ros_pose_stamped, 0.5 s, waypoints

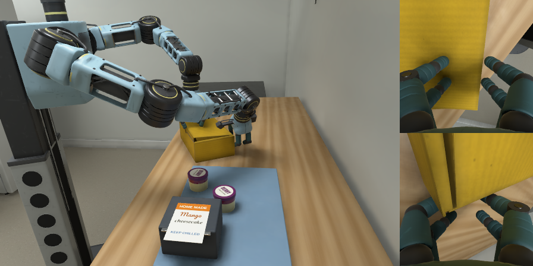R 600 -67 52, 9 55 -83, -4 83 55, 29, tips 19 -23 131, 19 23 131, -19 23 131, -19 -23 131. L 442 16 105, -5 0 -100, -100 -4 5, 49, tips 19 33 130, 19 -32 130, -19 -32 130, -19 32 130. Base. Camera 258 -965 474, 20 90 -38, 97 -24 -6
right_pose: {position: {x: 0.6000, y: -0.0672, z: 0.0519}, orientation: {x: -0.005, y: 0.956, z: 0.290, w: 0.051}}
right_gripper: {position: 0.0294}
right_thumb: {thumb_x: 0.0188, thumb_y: -0.0229, thumb_z: 0.1310}
right_index: {index_x: 0.0186, index_y: 0.0227, index_z: 0.1308}
right_middle: {middle_x: -0.0186, middle_y: 0.0231, middle_z: 0.1308}
right_ring: {ring_x: -0.0186, ring_y: -0.0232, ring_z: 0.1312}
left_pose: {position: {x: 0.4424, y: 0.0161, z: 0.1052}, orientation: {x: 0.721, y: -0.692, z: -0.018, w: 0.016}}
left_gripper: {position: 0.0486}
left_thumb: {thumb_x: 0.0186, thumb_y: 0.0327, thumb_z: 0.1304}
left_index: {index_x: 0.0186, index_y: -0.0321, index_z: 0.1303}
left_middle: {middle_x: -0.0186, middle_y: -0.0318, middle_z: 0.1305}
left_ring: {ring_x: -0.0186, ring_y: 0.0315, ring_z: 0.1302}
base: {forward: 0.0000, left: 0.0000, turn_left: 0.000}

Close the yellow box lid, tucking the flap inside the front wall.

right_pose: {position: {x: 0.5999, y: -0.0670, z: 0.0519}, orientation: {x: -0.005, y: 0.956, z: 0.290, w: 0.050}}
right_gripper: {position: 0.0292}
right_thumb: {thumb_x: 0.0189, thumb_y: -0.0228, thumb_z: 0.1310}
right_index: {index_x: 0.0186, index_y: 0.0227, index_z: 0.1306}
right_ring: {ring_x: -0.0186, ring_y: -0.0238, ring_z: 0.1311}
left_pose: {position: {x: 0.4382, y: 0.0158, z: 0.0964}, orientation: {x: 0.720, y: -0.691, z: -0.046, w: 0.045}}
left_gripper: {position: 0.0700}
left_thumb: {thumb_x: 0.0186, thumb_y: 0.0401, thumb_z: 0.1310}
left_index: {index_x: 0.0186, index_y: -0.0459, index_z: 0.1312}
left_middle: {middle_x: -0.0186, middle_y: -0.0452, middle_z: 0.1312}
left_ring: {ring_x: -0.0186, ring_y: 0.0413, ring_z: 0.1310}
base: {forward: -0.0001, left: 0.0000, turn_left: 0.000}
